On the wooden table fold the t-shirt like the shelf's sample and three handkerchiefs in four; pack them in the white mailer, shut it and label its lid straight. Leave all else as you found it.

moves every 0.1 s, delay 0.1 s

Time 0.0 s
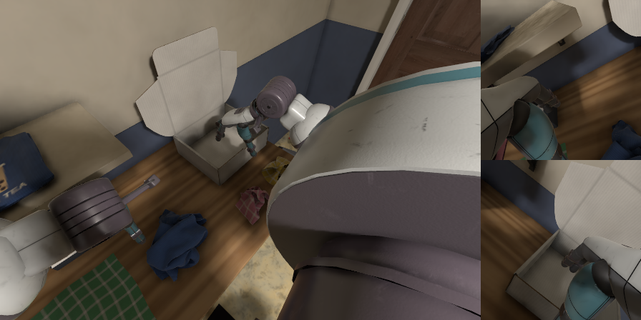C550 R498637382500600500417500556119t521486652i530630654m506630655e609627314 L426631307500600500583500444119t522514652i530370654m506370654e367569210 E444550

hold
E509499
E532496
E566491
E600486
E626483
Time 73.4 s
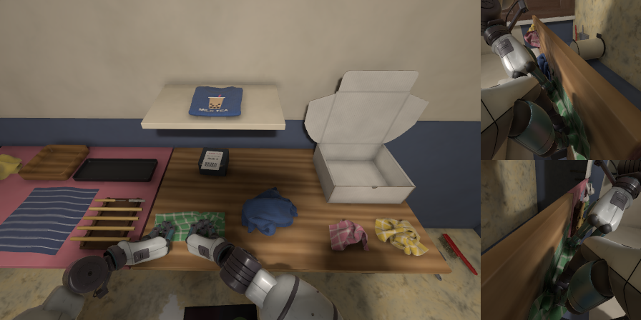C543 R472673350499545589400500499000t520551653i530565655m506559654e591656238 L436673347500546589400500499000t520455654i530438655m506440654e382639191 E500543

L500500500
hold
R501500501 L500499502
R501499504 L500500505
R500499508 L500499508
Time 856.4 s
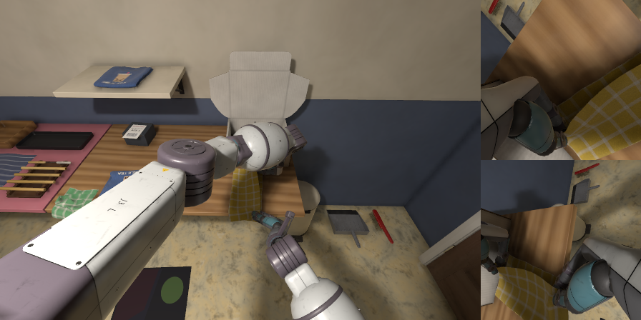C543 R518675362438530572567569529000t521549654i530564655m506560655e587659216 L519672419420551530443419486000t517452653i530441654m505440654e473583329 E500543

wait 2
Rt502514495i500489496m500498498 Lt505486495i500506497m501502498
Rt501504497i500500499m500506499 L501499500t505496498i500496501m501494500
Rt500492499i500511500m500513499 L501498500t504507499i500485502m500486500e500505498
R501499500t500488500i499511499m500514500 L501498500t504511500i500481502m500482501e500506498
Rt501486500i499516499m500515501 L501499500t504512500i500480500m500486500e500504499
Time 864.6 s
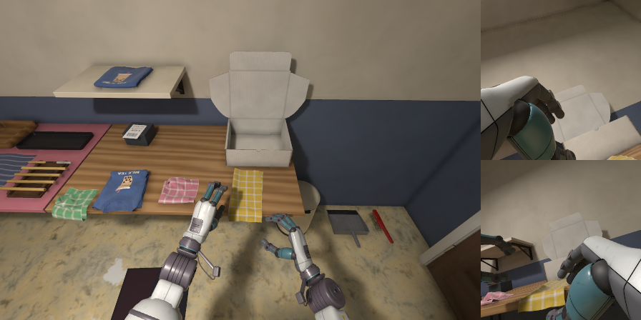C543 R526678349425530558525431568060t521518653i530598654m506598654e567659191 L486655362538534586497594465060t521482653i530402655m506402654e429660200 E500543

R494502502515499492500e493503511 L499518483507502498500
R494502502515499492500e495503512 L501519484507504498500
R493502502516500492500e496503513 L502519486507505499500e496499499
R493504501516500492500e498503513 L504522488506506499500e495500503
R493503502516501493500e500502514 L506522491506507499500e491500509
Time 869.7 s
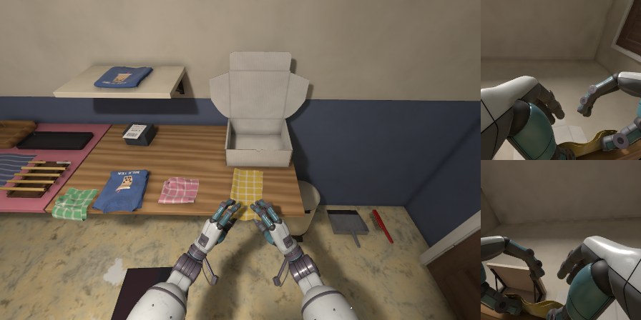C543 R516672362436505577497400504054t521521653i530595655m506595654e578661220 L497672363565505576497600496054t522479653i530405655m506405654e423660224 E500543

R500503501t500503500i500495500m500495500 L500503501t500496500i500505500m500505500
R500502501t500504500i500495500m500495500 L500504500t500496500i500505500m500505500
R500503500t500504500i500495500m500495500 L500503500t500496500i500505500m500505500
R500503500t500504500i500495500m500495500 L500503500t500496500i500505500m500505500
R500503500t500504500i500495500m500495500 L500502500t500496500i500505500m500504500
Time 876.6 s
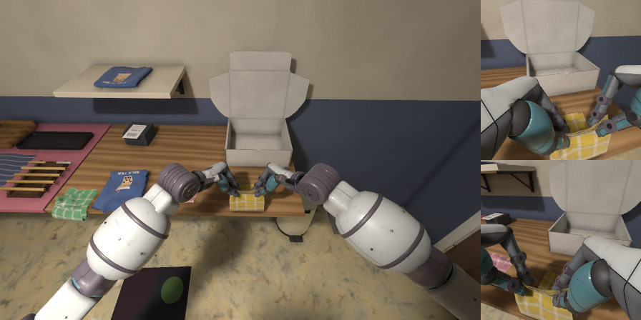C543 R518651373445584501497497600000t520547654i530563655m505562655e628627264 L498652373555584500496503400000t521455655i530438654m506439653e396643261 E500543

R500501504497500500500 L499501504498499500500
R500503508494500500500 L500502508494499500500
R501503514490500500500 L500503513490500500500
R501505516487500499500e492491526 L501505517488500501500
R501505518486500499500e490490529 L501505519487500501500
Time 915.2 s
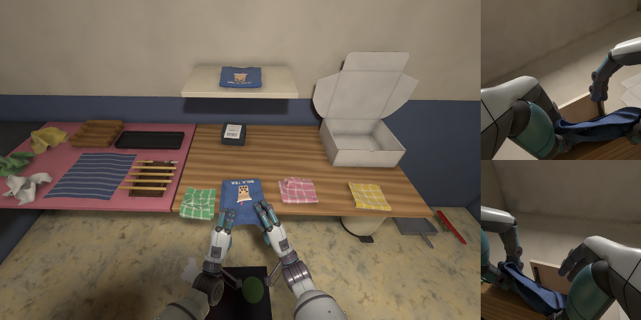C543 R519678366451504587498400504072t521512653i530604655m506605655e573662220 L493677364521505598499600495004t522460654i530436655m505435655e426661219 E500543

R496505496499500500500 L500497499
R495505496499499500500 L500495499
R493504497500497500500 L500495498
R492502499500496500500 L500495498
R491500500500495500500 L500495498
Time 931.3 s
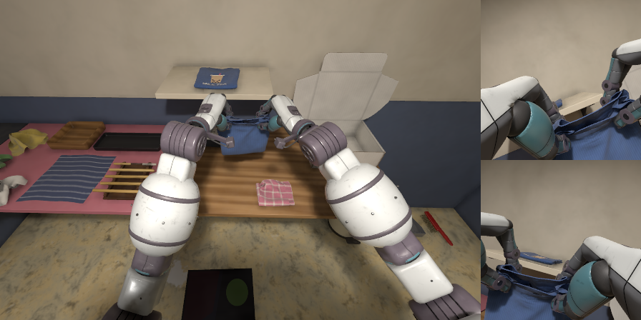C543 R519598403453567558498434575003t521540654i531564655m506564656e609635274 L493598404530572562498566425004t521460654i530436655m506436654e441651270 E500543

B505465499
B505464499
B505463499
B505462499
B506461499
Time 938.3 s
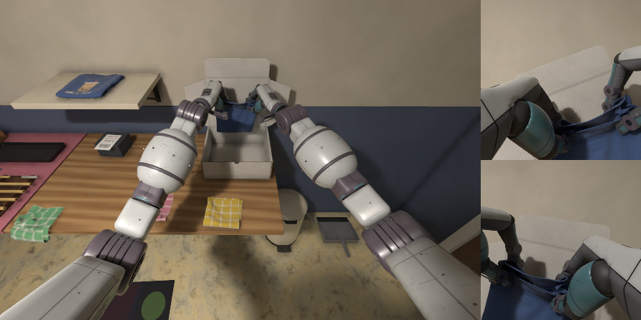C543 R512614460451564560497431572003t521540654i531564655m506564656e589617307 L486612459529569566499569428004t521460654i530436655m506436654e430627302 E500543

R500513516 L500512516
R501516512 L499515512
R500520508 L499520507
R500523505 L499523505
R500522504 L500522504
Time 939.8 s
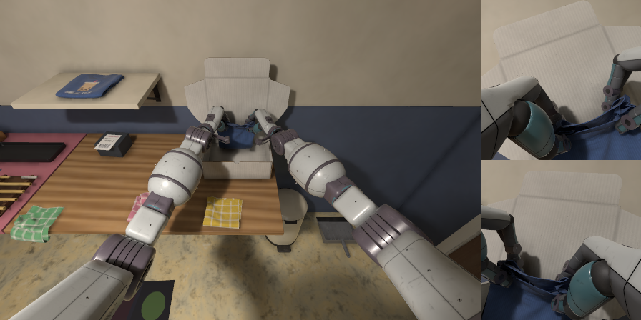C543 R512644461451567556497435576003t521540654i531564655m506564656e585617308 L486642460529573562499565424004t521460654i530436655m506436654e433631299 E500543

R500513484494500500500 L500514484494500500500e494507490
R501514485493500500500 L500515484493500500500e494507491
R500510488494500500500 L500510487494500500500e495505493
R500508491496500500500 L500508490496500500500e496503495
R501505495 L500506495e497502497
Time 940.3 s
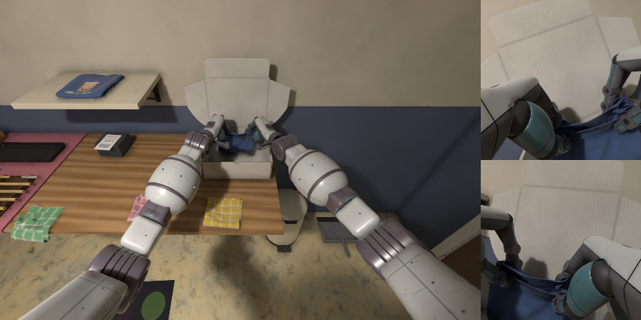C543 R512651454451572549497443582003t521540654i531564655m506564656e587622303 L486649453529579555499557418003t521460654i530436655m506436654e431635294 E500543

L500501499499500500500e498500500
R500501500 Le499500501
hold
hold
hold
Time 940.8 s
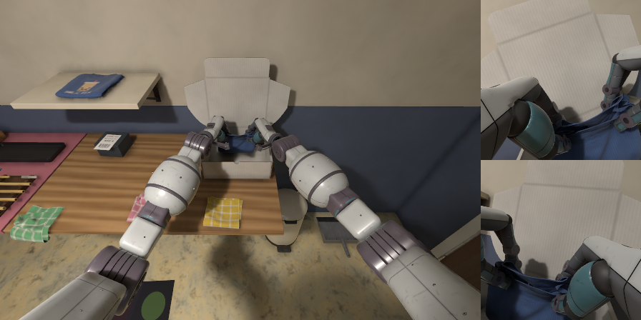C543 R512651454451573549497443582003t521540654i531564655m506564656e588622303 L486649452529579554499557418003t521460654i530436655m506436654e430635294 E500543

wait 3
R500502497498500500500 L500502498499500500500
R500504495497500500500e504499499 L500504495497500500500
R500506492495500499500 L500507491496500500500
R500507490494500499500 L500507489495500499500
R499509488494500500500 L499510487494500499500
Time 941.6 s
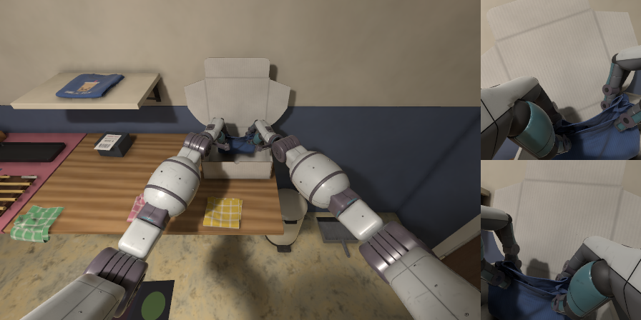C543 R512653451452576544496448585003t521540654i531564655m506564656e589623302 L486652449529582550500552415003t521460654i530436655m506436654e429636293 E500543

R499509488494500500500 L499509488493500500500
R500508488494500500500 L500510488493500500500
R500508489493500500500 L500509489494500500500
R501510489492500500500 L500510488493501500500
R500509489492500500500 L500509489492501500500
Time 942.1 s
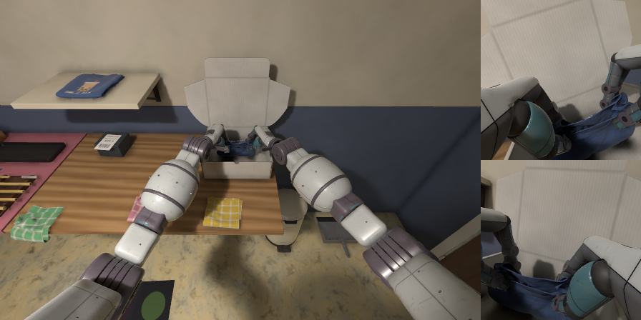C543 R512658444452580535497458591003t521540654i531564655m506564656e591624299 L486657442529587540499542409003t521460654i530436655m506436654e427637291 E500543

R500508490492500499500 L500509490492500500500
R500509490492500499500 L500511490492500500500
R501509490492500500500 L500511489491500500500
R500509490492500500500 L500510490491500500500
R500507492493499500500 L501508492493500500500
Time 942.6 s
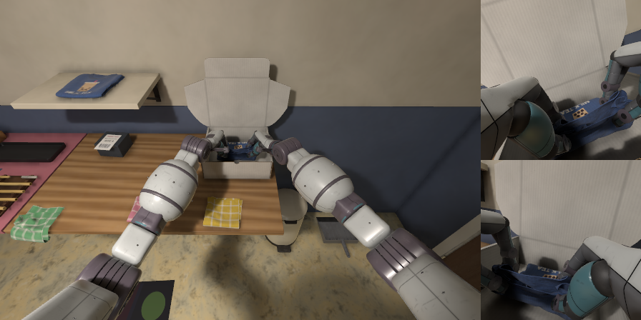C543 R512664438452585524497472596003t521540654i531564655m506564656e593624299 L486663436529592527499528404003t521460654i530436655m506436654e426637291 E500543

R500505495495499500500 L500505494495500500500
R500503497497500500500
L500501499
R500499500
hold
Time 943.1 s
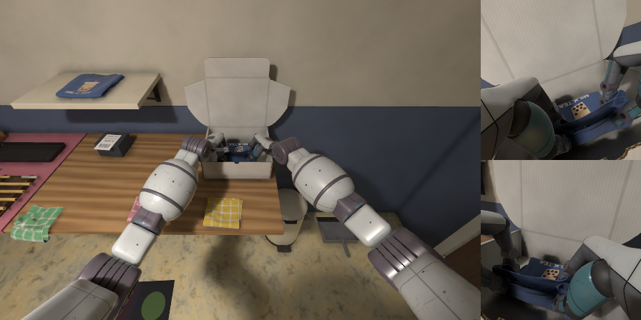C543 R512665436452586519497476597003t521540654i531564655m506564656e593624299 L486664434529593523500524403003t521460654i530436655m506436654e426636291 E500543

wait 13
Rt502519494i498491496m500494496 L500499500t502482495i500511496m500504498
R500499500t501511496i499500498m500502498 Lt501490497i500502499m500496500
Rt501499499i499512500m500514500 L500498500t500501498i500487501m500487500
R500498500t501493499i500521501m500518500 Lt500506499i499482499m500486500
Rt501491500i500516500m500516500 L500498500t500508500i500482499m500485500
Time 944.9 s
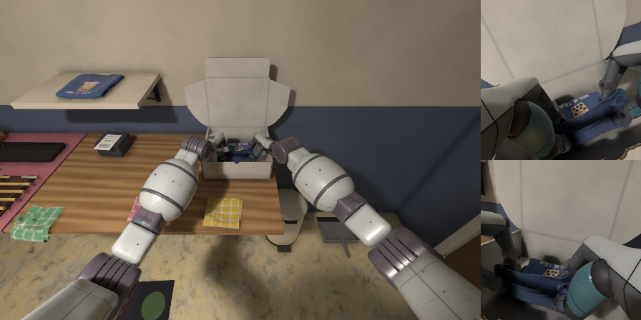C543 R512665437452586519496476597009t521541653i530571655m506571655e593623299 L486664434529593523499524403010t521459653i530430656m506428654e426636291 E500543

R500498500m500509499 Lt500507500i500488498m500491500
Rt500497500i500501499m500502499 L500499499t500503500i500496500m500496500
Ri500499500m500499500 L500499499i500501500
hold
R500499499501500500500 L500499500t500499500
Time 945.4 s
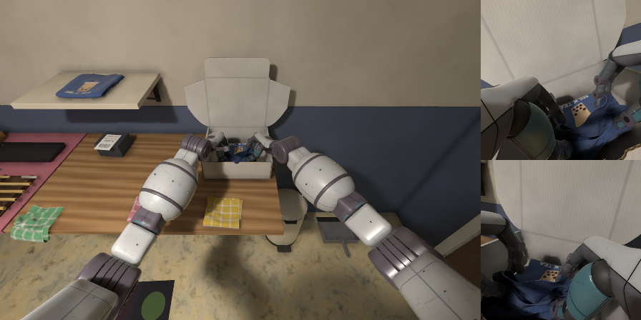C543 R512664437452586519496476597029t521533653i530583655m506583654e593623299 L486663434529593523499524403030t521467653i530417655m506417654e426636291 E500543

R500493496502500500500 L500494497502500500500
R500487493504500500500t500501500 L500487494504500500500
R501484492504500501500 L500484492504500500500
R501486492504500501500 L500485492503500500500
R500487493503500500500e509501494 L500488492503500500500
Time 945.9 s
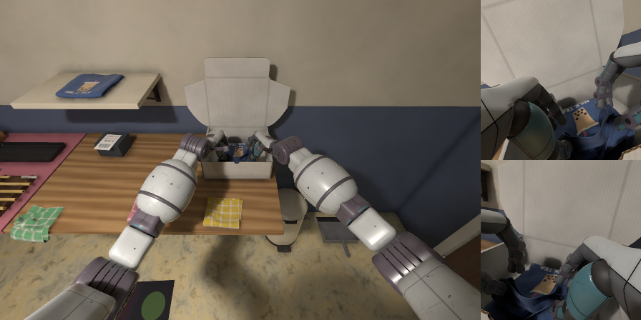C543 R512659434452584524497471596028t521534653i530582655m506582655e596625296 L486658432529592527500528404028t521466653i530418654m506417654e424638288 E500543

R499488492503500500500 L500488493503500500500
R500486492503500500500 L500487493503500500500
R500487491502499500500 L500486493503500500500
R500486492503499500500 L500487493503500500500
R500486492503500500500 L500487494503500500500
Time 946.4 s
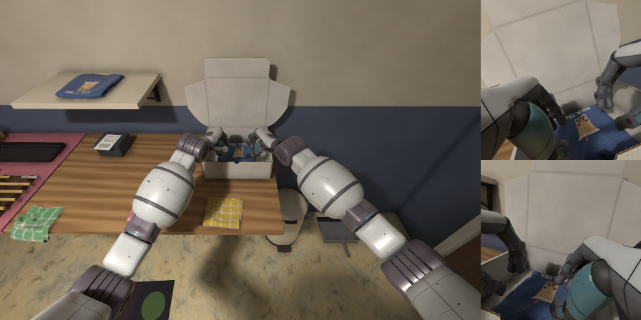C543 R512651430452583528496466594028t521534653i530582655m506582655e600626292 L486651428529590532500534406028t521466653i530418654m506417654e422640284 E500543

R500488492502500500500 L501487494503500500500
R500487493502500500500 L500487494
R500486493503500501500 L500487493502500500500
R500487492503500500500 L500488493503500500500
R500487491503500500500 L500489493503500500500
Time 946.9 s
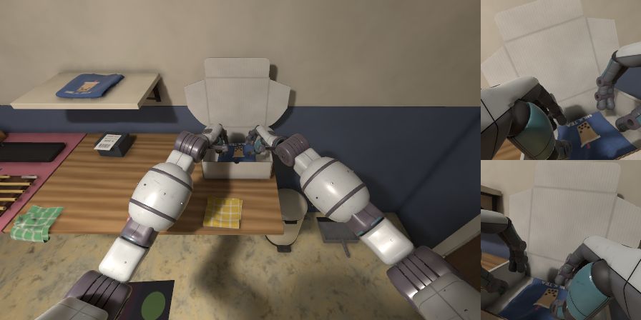C543 R512644426452581532497461592028t521534653i530582655m506582655e602628289 L486644425529588536500538408028t521466653i530418654m506417654e421642281 E500543

R500487491502500500500 L500487494503500500500
R500488491502500500500 L500488492503500500500
R499488491503500500500 L500489491503500500500
R500489489503500500500 L500490489503500500500
R500490488503500500500 L500489489503500500500e493502493
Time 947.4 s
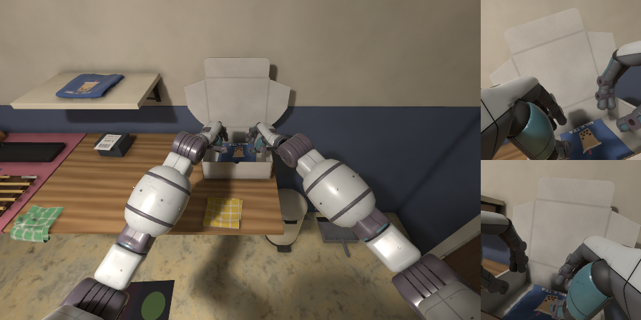C543 R512638421452580537497457590028t521534653i530582655m506582655e604630285 L486638421529586541500543410028t521466653i530418654m506417654e420644278 E500543

R500489488503499501500 L501489489503501500500e493501493
R500489489503499501500 L500489489503501500500e495502492
R500490489503500500500 L501490488503500500500e498504491
R500491489503500500500 L500491489503500500500
R500491491503500500500 L500491491
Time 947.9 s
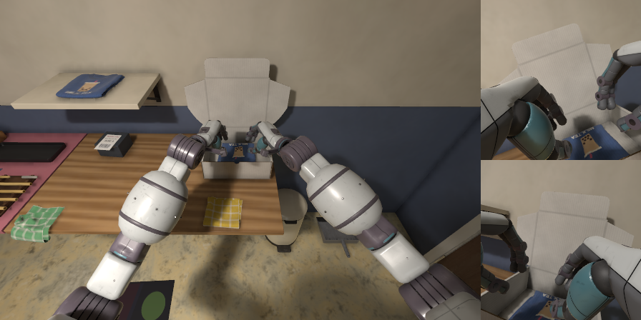C543 R512633415452578541497452588028t521534653i530582655m506582655e606632280 L486632415529584546499548412028t521466653i530418654m506417654e417645274 E500543

R500493494502500500500 L500493494501500500500
R499498497 L500498497
L500500499
hold
hold
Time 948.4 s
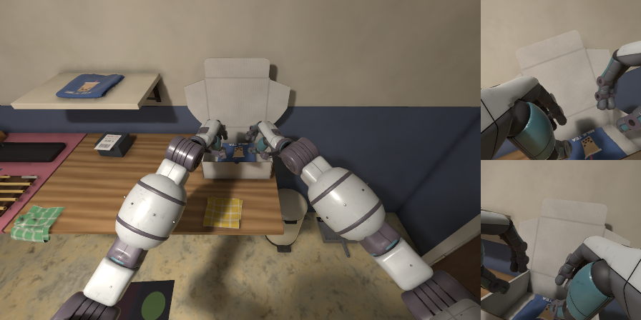C543 R512630413452577543497450586028t521534653i530582655m506582655e607633279 L486630413529583547499550413028t521466653i530418654m506417654e417646273 E500543

R499501492503500500500t500498500i500501500m500502500 L498501492503500499500t500503500i500497500m500498500
R497503482506500500500t500494500i500505500m500505500 L496503483506501499500t500506500i500494500m500494500
R494506470508500500500t500491500i500508500m500509500 L494507471509502498500t500509500i500491500m500491500
R491505464511500500500t500489500i500511500m500511500 L492506464511503498500t500511500i500489500m500489500
R491508460512500501500t500489500i500511500m500511500 L491509460512503497500t500511500i500489500m500490500
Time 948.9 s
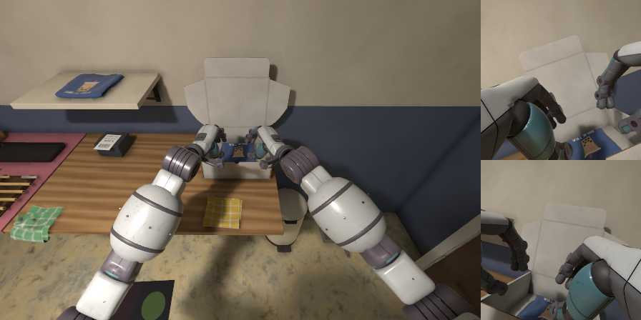C543 R510631405452573549496442582040t521528653i530588655m506588655e605641267 L484631405532578554499558418042t521473653i530411655m505410654e413651259 E500543

R491509460512500501500t500492500i500508500m500508500e488527450 L491509460512502497500m500493500
R491509461512500500500t500495500 L491511461512502497500
R491511461512500500500 L492511462512503498500i500499500
R490514462512500500500i500501500 L492514463512502499500
R490517463511500500500 L492517463511501499500
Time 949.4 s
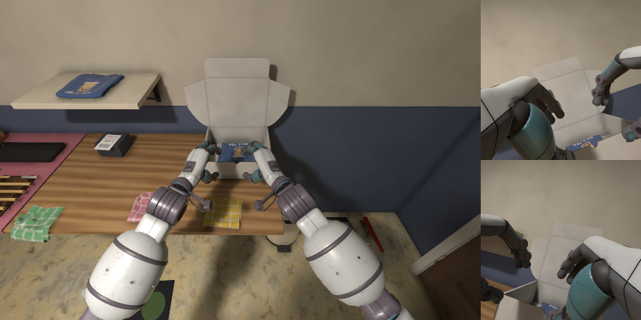C543 R506636385451560563497426567059t521518653i530598655m506598655e596654240 L480635385538563568499574433060t521482653i530402654m505402654e408656230 E500543

R490518464511500501500 L492520464511500500500
R491519465511500501500 L492520465511500500500
R490520465510500500500 L493520465510500500500
R490520466510500500500 L492520465510500500500
R490520466511500500500 L492520465511500500500
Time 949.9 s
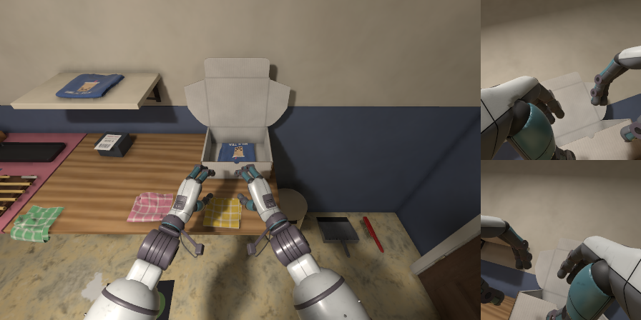C543 R501644367451547574497415552060t521518653i530598655m506598655e580660212 L476644367538549579499585448060t521482653i530402654m505402654e414657203 E500543

R490520466511500501500 L493521466511500500500
R491522467511500501500 L494523468511500500500
R493526470511500500500 L497527470511500500500
R496530474512500500500 L499531473512500500500
R497532476512500501500e470497480 L502534476512500500500
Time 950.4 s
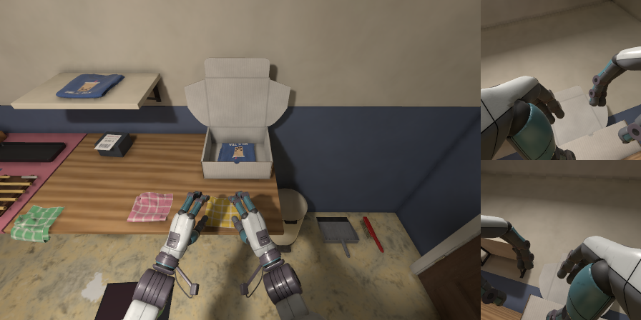C543 R497655350451531582497406534060t521518653i530598655m506598655e562660191 L473655350538532587499594466060t521482653i530402654m505402654e424655185 E500543

R498534477513500501500e473497487 L502535478513500500500
R498535478513499500500e486499496 L503536479513501500500
R498535482512499500500e503502507 L503536482512501500500e500502508
R499536488510500500500e514504516 L503537488510500500500e486503517
R500534500508500500500e519506528 L501534500508500500500e481504528
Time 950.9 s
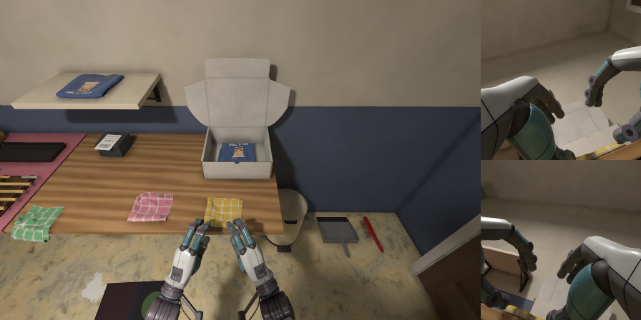C543 R496670340451513586497401513060t521518653i530598655m506598655e555659188 L474670340538513592499599487060t521482653i530402654m505402654e429656184 E500543

R500531512506500500500e521507537 L500532511506500500500e488506534
R501521525e518507542 L499521525
R500512533 L500511534
R500503537 L500503539
R499502535 L499502537
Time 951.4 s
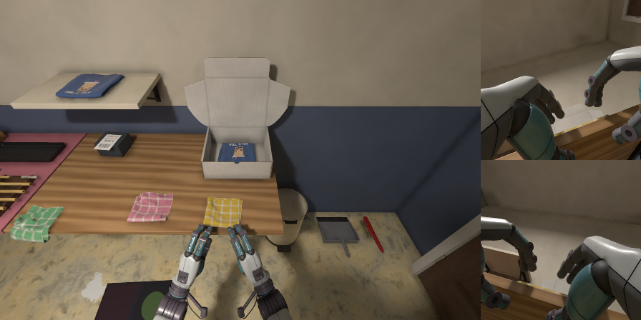C543 R496683349451504587498400503060t521518653i530598655m506598655e562663209 L473683349538503593499600497060t521482653i530402654m505402654e425660203 E500543

R500500529 L499501531
R500500521 L500501522
R500500511 L500500511
hold
L500499500
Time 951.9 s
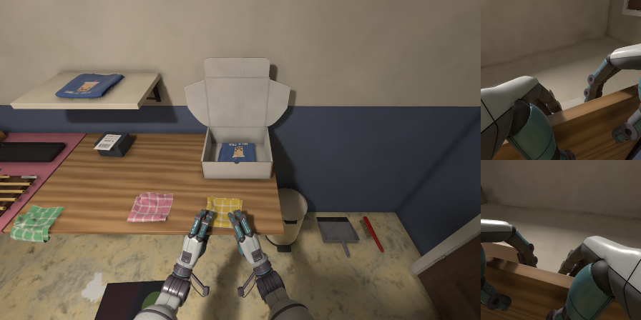C543 R496683360451505587498400504060t521518653i530598655m506598655e561663217 L473683361538504592499600496060t521482653i530402654m505402654e426661212 E500543

hold
hold
hold
R501501500 L500501500
R501502500 L501502499
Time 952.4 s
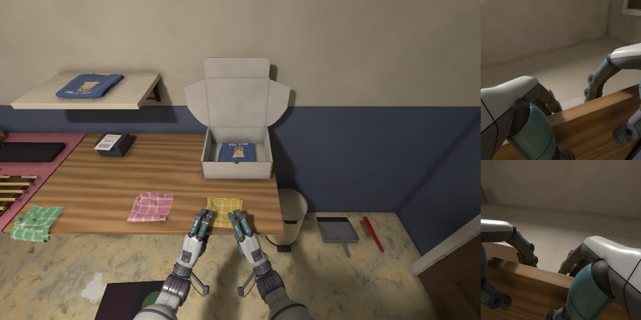C543 R496683360451505587498400504060t521518653i530598655m506598655e561663217 L473683361538504592499600496060t521482653i530402654m505402654e427661212 E500543

R501503500 L503503500500500501500
R500503500 L503503500
R501504500 L503503500
R501504500500499500500 L503504499
R501504500 L502504500
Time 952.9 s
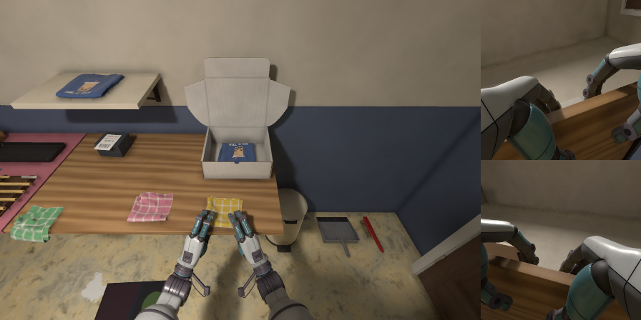C543 R496685360451505587498400504060t521518653i530598655m506598655e561663218 L475685361538505592498600496060t521482653i530402654m505402654e427661213 E500543

R500504501 L501505500
R499504500 L500505500
R499504500 L500505500
R500504500 L500503500
L500503500
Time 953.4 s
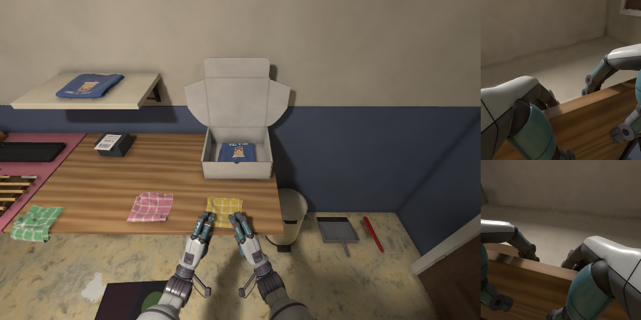C543 R496687360451505587498400504060t521518653i530598655m506598655e561663220 L475687361538505592498600496060t521482653i530402654m505402654e428661214 E500543

hold
hold
hold
R500501499
hold
R500502500 L500501500
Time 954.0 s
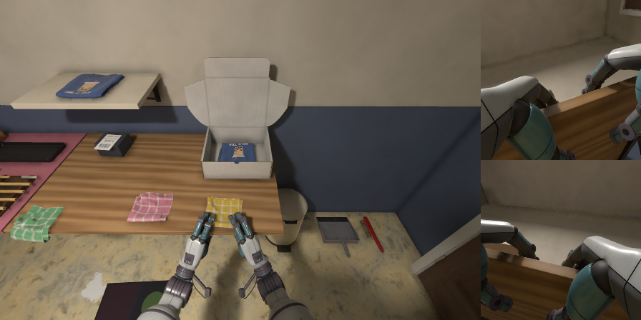C543 R496687360451505587498400504060t521518653i530598655m506598655e561663220 L475688361538505592498600496060t521482653i530402654m505402654e428661214 E500543

L500501500499501500500
R500502500500501500500 L500502500
hold
hold
R500501500 L500500500
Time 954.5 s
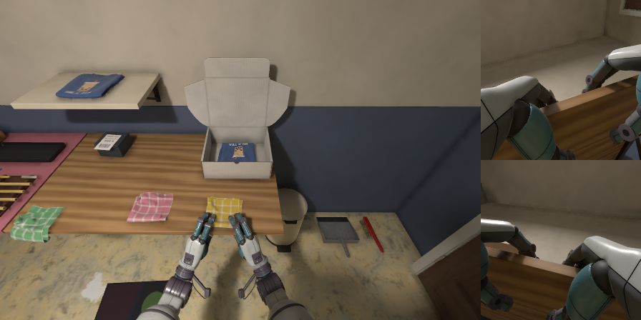C543 R496688360451505587498400504060t521518653i530598655m506598655e560663220 L475688361539505592498600495060t521482653i530402655m505402654e428661215 E500543

R500501500499500500500
hold
hold
hold
R500501500501500500500 L500501499
R500501499 L500502498501499499500
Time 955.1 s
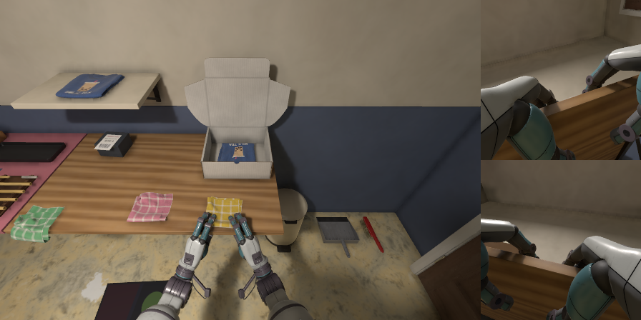C543 R496688360451505587498400505060t521518653i530598655m506599655e560663220 L475688361539505592498600495060t521482653i530402655m505402654e428661214 E500543

R499501497 L500502497
R499501496m500499500 L500501496
R500501495 L500500494
R500501495 L500500494
R500501495i500499500m500498499 L500501494i500502500m501502500
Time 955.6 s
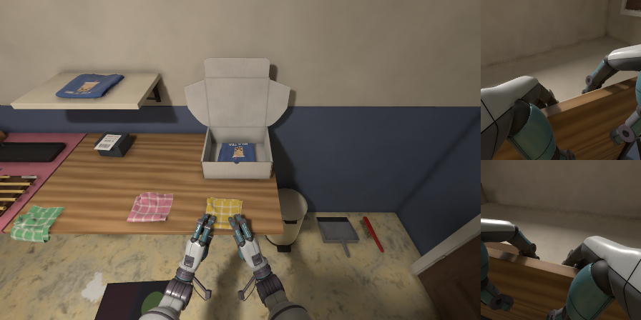C543 R496689358451505587498400504061t521518653i530599655m506600655e560663218 L475689359538504592499600496061t521482653i530401655m505401654e428661213 E500543

R500500495 L500501494
R500500495m500497499 L500500494
R500500495 L500500495
R500501495i500498499 L500500495i500503500
R501501495 L501501495
